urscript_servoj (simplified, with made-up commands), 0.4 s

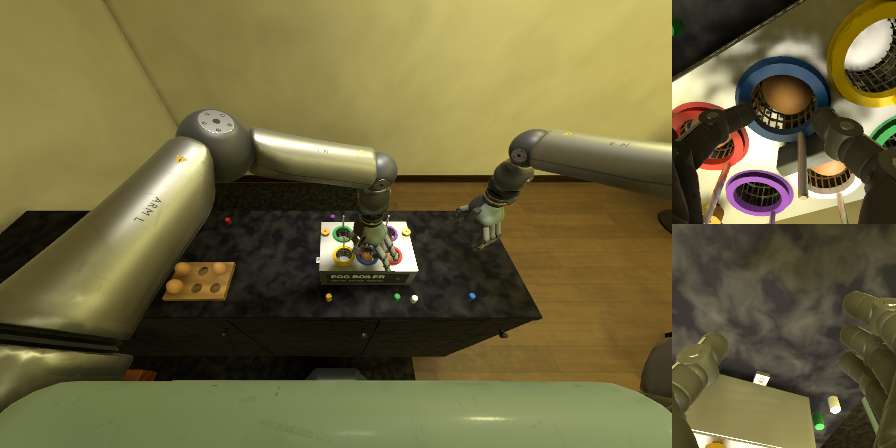R joints 104 53 -125 84 -67 10 -85, 557 -430 1029, 0 -1 -100, -90 -43 1, 77, tips 0 -49 145, 23 47 147, 0 46 147, -23 47 146. L joints 95 -6 -113 78 -65 12 52, 495 -99 1018, -3 -5 -100, 55 84 -6, 38, tips 0 28 145, 23 -80 145, 0 -27 146, -23 -84 143. Torso joints 889. Base. Head 0 52. Camera 132 -3 1613, 62 0 -79, 0 -100 0
right: servoj([1.8123, 0.9221, -2.1896, 1.4598, -1.1694, 0.1749, -1.4799])
right: rq_move(98)
right: set_thumb([0.000, -0.049, 0.145])
right: set_index([0.023, 0.047, 0.147])
right: set_middle([0.000, 0.046, 0.147])
right: set_ring([-0.023, 0.047, 0.146])
left: servoj([1.6658, -0.1033, -1.9724, 1.3647, -1.1395, 0.2093, 0.9138])
left: rq_move(179)
left: set_thumb([0.000, 0.028, 0.145])
left: set_index([0.023, -0.080, 0.145])
left: set_middle([0.000, -0.027, 0.146])
left: set_ring([-0.023, -0.084, 0.143])
set_torso([0.889])
set_base([0.000, 0.000, 0.0000])
set_head([0.0009, 0.8995])

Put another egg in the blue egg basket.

right: rq_move(97)
right: set_middle([0.000, 0.047, 0.147])
right: set_ring([-0.023, 0.047, 0.147])
left: servoj([1.6658, -0.1032, -1.9722, 1.3638, -1.1393, 0.2103, 0.9132])
left: rq_move(159)
left: set_thumb([0.000, 0.034, 0.145])
left: set_index([0.023, -0.093, 0.137])
left: set_middle([0.000, -0.031, 0.146])
left: set_ring([-0.023, -0.095, 0.135])
set_base([0.000, 0.000, 0.0001])
set_head([-0.0007, 0.8995])
